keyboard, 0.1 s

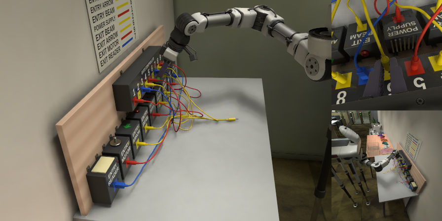R -52 432 1142, -50 86 12, -22 0 -97, 11. Base. Camera 643, -4 47 88, 100 8 0

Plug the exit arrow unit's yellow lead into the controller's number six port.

> a2 x11
